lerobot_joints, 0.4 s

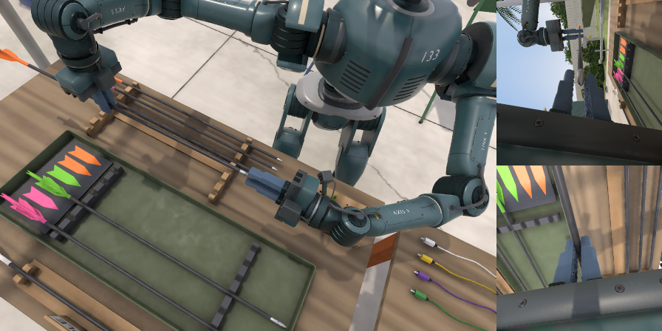R joints 95 100 -75 90 -91 110 -83, 292 -605 1019, 0 1 -100, -95 30 0, 7. L joints 64 1 -72 73 -39 42 -7, 404 -250 1023, -31 -95 0, 29 -9 -95, 15. Torso joints 349. Base. Camera 664 -260 1517, -50 -1 -87, -17 98 9
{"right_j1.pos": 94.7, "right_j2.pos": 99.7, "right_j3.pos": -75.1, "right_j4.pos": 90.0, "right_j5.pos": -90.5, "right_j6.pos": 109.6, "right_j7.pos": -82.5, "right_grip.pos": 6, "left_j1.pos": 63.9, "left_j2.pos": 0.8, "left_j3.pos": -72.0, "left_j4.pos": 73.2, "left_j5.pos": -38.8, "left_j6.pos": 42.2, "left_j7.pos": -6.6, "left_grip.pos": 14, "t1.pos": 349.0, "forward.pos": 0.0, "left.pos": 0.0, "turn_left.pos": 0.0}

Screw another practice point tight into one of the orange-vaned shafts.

{"right_j1.pos": 94.8, "right_j2.pos": 99.7, "right_j3.pos": -75.0, "right_j4.pos": 90.0, "right_j5.pos": -90.5, "right_j6.pos": 109.6, "right_j7.pos": -82.6, "right_grip.pos": 0, "left_j1.pos": 70.7, "left_j2.pos": 2.4, "left_j3.pos": -81.7, "left_j4.pos": 73.5, "left_j5.pos": -22.8, "left_j6.pos": 38.3, "left_j7.pos": 39.3, "left_grip.pos": 14, "t1.pos": 349.0, "forward.pos": 0.1, "left.pos": 0.1, "turn_left.pos": 0.0}
